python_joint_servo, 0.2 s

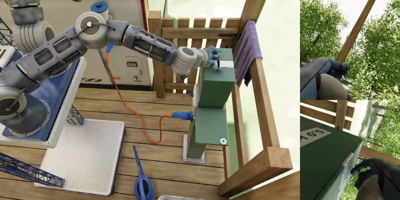R joints -47 78 -64 67 137 51 -160, 923 171 1112, 82 -1 -57, 1 100 0, 45, tips 11 -1 99, 13 77 100, 5 36 62, -9 34 55. L joints 99 32 21 134 96 96 -95, 456 417 1320, 77 -64 6, -56 -71 -43, 81, tips 13 10 103, 18 -89 104, 3 -89 105, -11 -90 102. Torso joints 718. Camera 768 -418 1757, -14 51 -85, 99 12 -9
right.servo_j([-0.822, 1.356, -1.112, 1.168, 2.386, 0.895, -2.784])
right.gripper.move(0.045)
right.move_thumb(0.011, -0.001, 0.099)
right.move_index(0.013, 0.077, 0.100)
right.move_middle(0.005, 0.036, 0.062)
right.move_ring(-0.009, 0.034, 0.055)
left.servo_j([1.729, 0.559, 0.373, 2.346, 1.673, 1.668, -1.649])
left.gripper.move(0.081)
left.move_thumb(0.013, 0.010, 0.103)
left.move_index(0.018, -0.089, 0.104)
left.move_middle(0.003, -0.089, 0.105)
left.move_ring(-0.011, -0.090, 0.102)
torso.move(0.718)

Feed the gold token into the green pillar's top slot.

right.servo_j([-0.835, 1.328, -1.119, 1.199, 2.368, 0.908, -2.780])
right.gripper.move(0.043)
right.move_thumb(0.014, 0.001, 0.099)
